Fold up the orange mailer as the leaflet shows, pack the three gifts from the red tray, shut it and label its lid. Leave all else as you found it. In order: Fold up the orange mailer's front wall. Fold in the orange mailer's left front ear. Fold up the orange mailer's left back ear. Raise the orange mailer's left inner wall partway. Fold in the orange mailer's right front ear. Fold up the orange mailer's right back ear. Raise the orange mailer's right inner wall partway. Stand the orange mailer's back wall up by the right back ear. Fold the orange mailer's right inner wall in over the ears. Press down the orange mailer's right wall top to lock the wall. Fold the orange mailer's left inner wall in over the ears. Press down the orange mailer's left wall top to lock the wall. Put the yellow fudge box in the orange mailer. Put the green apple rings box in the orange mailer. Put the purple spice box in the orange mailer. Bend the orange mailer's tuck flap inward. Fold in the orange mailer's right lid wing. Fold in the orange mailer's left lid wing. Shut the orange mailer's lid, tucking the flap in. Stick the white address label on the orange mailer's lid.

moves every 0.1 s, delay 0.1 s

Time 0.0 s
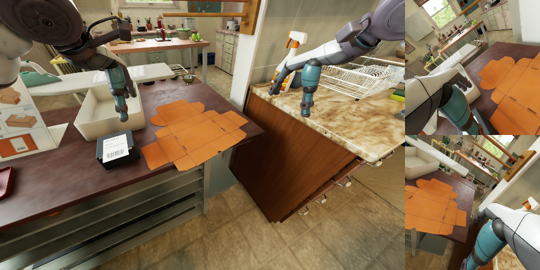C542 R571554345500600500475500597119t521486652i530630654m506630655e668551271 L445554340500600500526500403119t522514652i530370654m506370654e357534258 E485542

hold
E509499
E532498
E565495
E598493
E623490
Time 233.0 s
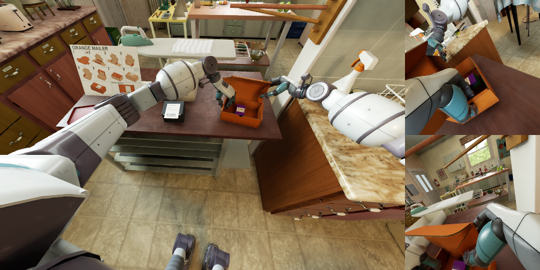C555 R587617402423560524530500596053t521520653i530593655m506593654e651575255 L535643401503600508404500529003t521455653i529432654m506431654e426593337 E518555

R496501502t501500500i500495500m500496500
R496501502i500495500m500495500e501494502
R497501502i500495500m500496500e501494502
R497501503i500495500m500496500e500497502
R497502503i500495500m500496500e499499502
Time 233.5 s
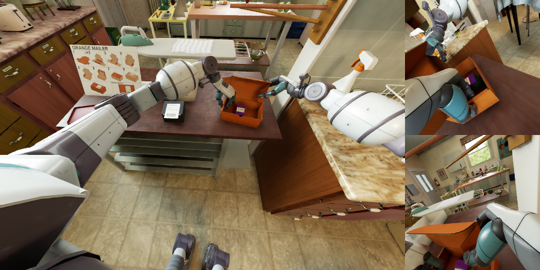C555 R585617401423560524529500596045t520520653i530585655m506586654e651573255 L535643401503600508404500529003t521455653i529432654m506431654e426593337 E518555

R497502504i500495500m500496500e499499502
R497502505i500499500m500496500e498500503
R497502504i500501500m500496500e498500503
R498502504m500496500e499500502
R498502505t501503500i500499500m500501500e499500503
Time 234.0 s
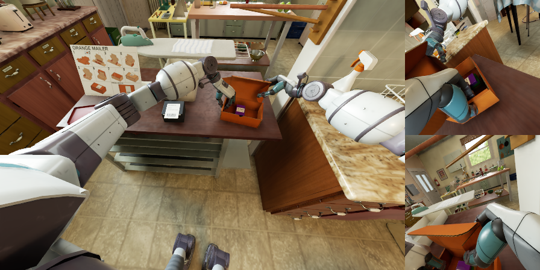C555 R583617402423560524530500596040t520520653i530581655m506580654e650573257 L535643401503600508404500529003t521455653i529432654m506431654e426593337 E518555

Rt502511499i500493498m500499499e498500503
R500502504t502518498i500489497m500497498
R501502504t501512499i500492498m500497499
R502503504t501510498i500491498m500495499
R502502504t500505499m500496500
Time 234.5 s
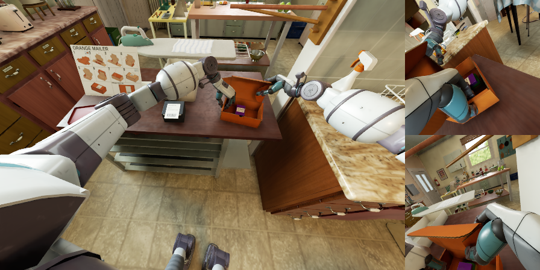C555 R583617404423560524530500596026t522530652i530576653m506577653e650573258 L535644401503600507404500529003t521455653i529432654m506431654e426593337 E518555

R502502504t499503500i500495499
Rt499503500i500495499m500498500
R502502504t499504500m500498501
Rt499505499i500495499m500497500
R502502503t499506499m500497500
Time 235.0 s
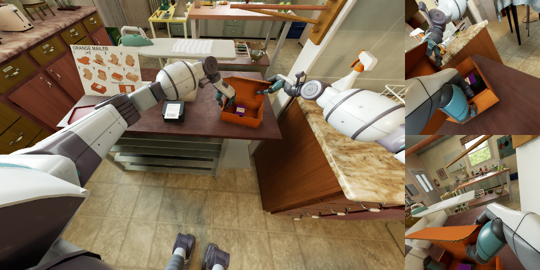C555 R583617405423560524530500596017t522534652i530570653m506572653e649574259 L535644401503600508404500529003t521455653i529432654m506431654e426593337 E518555

Ri499495500m500497500
Rt499505499i499495499
Rt500507498i500494498m500497499
Rt500509498i500493498m500497499
Rt500511497i500492497m500496498
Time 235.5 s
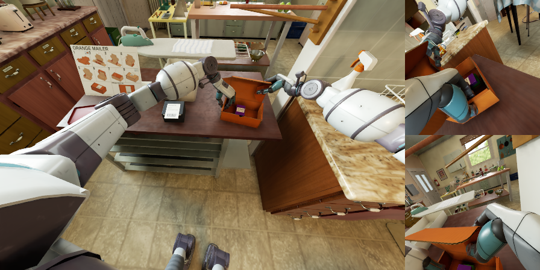C555 R583617405423560524530500595010t521537652i530567653m506569654e649574259 L535644401503600508404500529003t521455653i529432654m506431654e426593337 E518555

Rt501516495i499488495m500494497
Rt501516495
Rt501519494i499486494m501492497
Rt501520494i500485494m501492497
Rt502521493i500484494m501491497
Rt502523492i500482493m500490496
Rt501520494i499485494m500491496 L501502502500500500500
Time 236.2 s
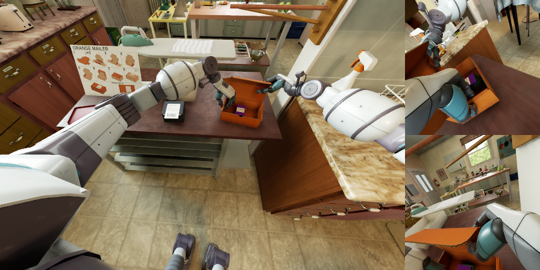C555 R583617405423560524530500595004t521541651i530564653m506566653e649574259 L535644401503600507404500529003t521455653i529432654m506431654e426593337 E518555

Rt501519494i499486494
Rt501520494
hold
hold
L500500500
hold
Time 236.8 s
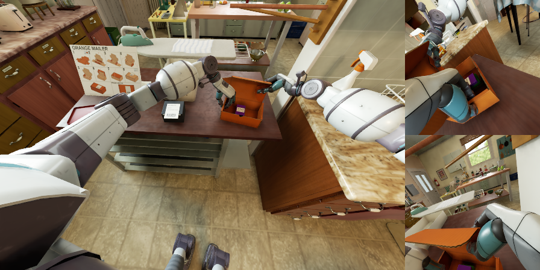C555 R583617405423560524530500595004t521540652i529564653m505565653e649574258 L535643401503600508404500529004t521455653i529431654m506431654e426593337 E518555

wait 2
R500503499t500518494i500488495m501493496 Lt503475490i500515494m500509496
R500503498t500508498i500494498m500497499 Lt501488496i500507497m500504498
R500502497t500499500i499500500m499500500 Lt500501500i500499500m501500500
R501502497i499500500m500501500 Lm501499500
R502502497i500501500
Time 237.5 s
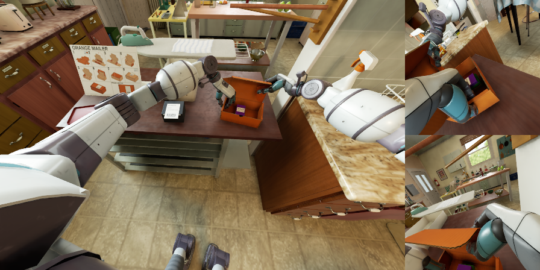C555 R583617404423560524530500595006t521539652i530564654m505566654e649573258 L535643401503600508404500529006t521456653i529430654m506430654e425593337 E518555

R504502496499500499500t500500499m500501500 Lt500500499i500499500m500499500
R506502496t500499499i500502499m500502499 Lt500501500i500499500m500498500
R508501496t500495500i500507499m500507499 L500501500t500506500i500495500m500494500
R510501495t500491501i500517500m500513500 Lt500509500i501490499m499490499
R510501495t500490501i500519500m500515501 L500502500t500510500i501487499m499488499
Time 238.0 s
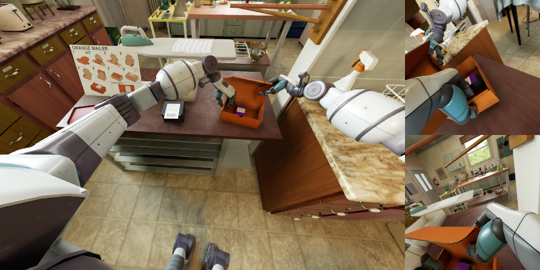C555 R586617402424561523530501595014t521535652i529569654m505570653e650573256 L535643401503600508404500529012t521459653i529427654m506426655e426593337 E518555

R510501495t500492501i500513500m500510501 L500506499t500510500i501488500m500489500
R511501495t500495500i500503500 L500508498499500501500t500511500i500489501m500490500
R514501495i500498501 L500498498t500511500i500490501m500491500
R517501494t499500500i500497501 L500484500m500493500
R519501490500500499500t500503500 L499475500500499500500
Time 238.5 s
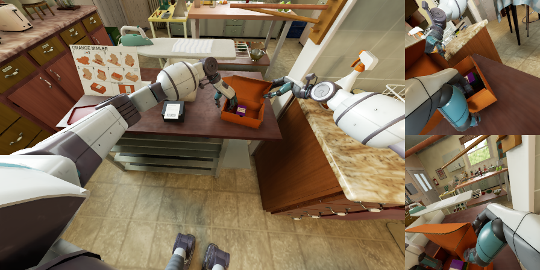C555 R592617399424560523530501595041t521523653i530586654m505584654e652574252 L535644400502600507404500529047t521475653i529408654m506408654e426593336 E518555

R518502486499499497500t500505500e508494487 L499472499499498499500
R512504481498498493500t500505500 L496474500498496498500
R503506477497497489500t500504500m501500500 L492479500497493497500
R493509473496496485500t500503500 L488486500496489496500
R486509471495495483500t500503500 L486490500495486494500
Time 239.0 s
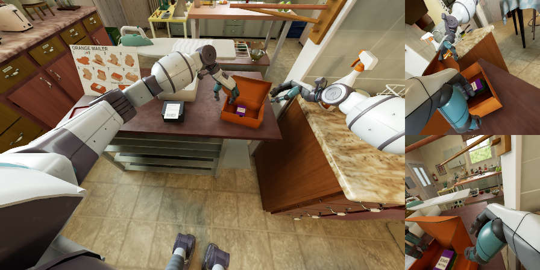C555 R599619392428566521528500596036t521528653i530584655m505584654e656570245 L534631401504600505403502524054t521479653i530405655m506404654e421590337 E518555

R481510472495496482500t500503500 L484493500494484493500e472504489
R478510476495498482500 L484494499494483493500
R473508482494500482500 L484493499494483494500
R470509487494502482500e494494519 L484494499494484494500
R468509491495503482500e490497525 L484494500494484493500
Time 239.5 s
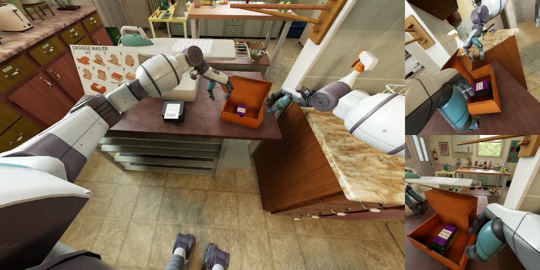C555 R590626377455589510523501597032t521532653i530584655m506584654e659563244 L526626400515599497401515492054t521479653i530405655m506404654e407592332 E518555

R468510493496504483500e487501529 L484494500494484493500
R473512495497503486500 L485493500495484493500
R479516496497502490500 L486494500495484493500
R487519498498501494500 L488494504497483493500
R492521499 L491494507499483493500
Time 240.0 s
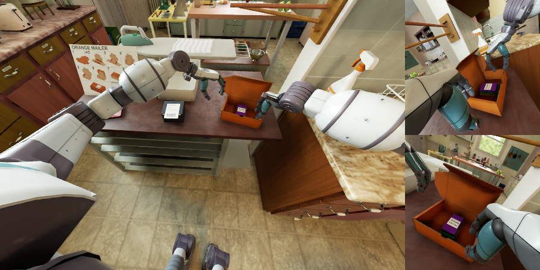C555 R577632372481598506529500596031t521532653i530584655m506584654e653563256 L519621399529596494411524461054t521479653i530405655m506404654e394593323 E518555

R496523500499500499500 L493495509501484492500
R497521501e495508504 L495495512503484492500
R498514500e497504502 L495496513504484492500
L496495514504483492500
L496496513504483492500
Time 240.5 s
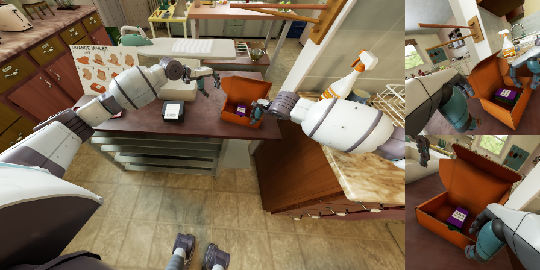C555 R574643372484599505530500595031t521532653i530584655m506584654e650568259 L515618406543590507432537437054t521479653i530405655m506404654e386596316 E518555

L497496513504483492500
L497496513504483492500
L498497514504483492500
L499497515504484493500
L501497518503485494500
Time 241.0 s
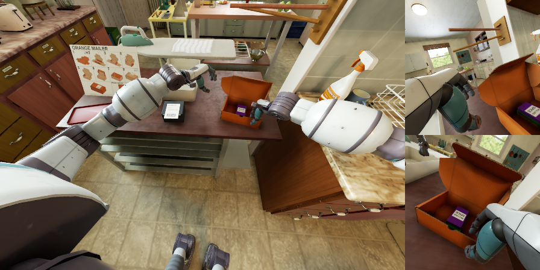C555 R574643372484599505530500595031t521532653i530584655m506584654e650568259 L514615414551582527461550422054t521479653i530405655m506404654e389609308 E518555

L507498524503486495500
L514500531503488496500e543524502
L521503538502491497500
L525503540502494499500
L518502525
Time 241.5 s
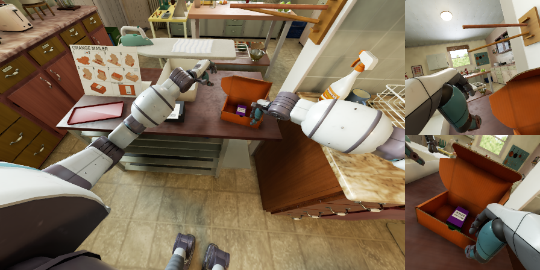C555 R574643372484599505530500595031t521532653i530584655m506584654e650568259 L518613429551575542485556419054t521479653i530405655m506404654e408623308 E518555

L507501509
hold
hold
hold
hold
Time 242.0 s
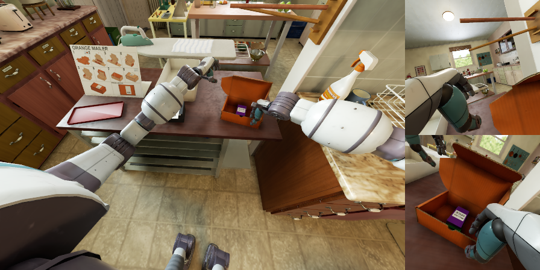C555 R574643372484599505530500595031t521532653i530584655m506584654e650569259 L523614436550575544487557419054t521479653i530405655m506404654e416623311 E518555

R501500500
R501499499 L502501500
R501498498
hold
R500500500 L500500501
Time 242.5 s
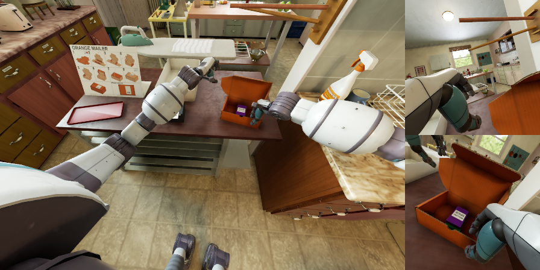C555 R574642372484599505530500595031t521532653i530584655m506584654e650568258 L523614436550575544486557419054t521479653i530405655m506404654e417623311 E518555

hold
Rt500501500i500498500m500499500
R499500499500501500500t500504500i500495500m500496500
R498501497500502500500t500504500i500494500m500496500
R497501496500503500500t500504500i500494500m500495500
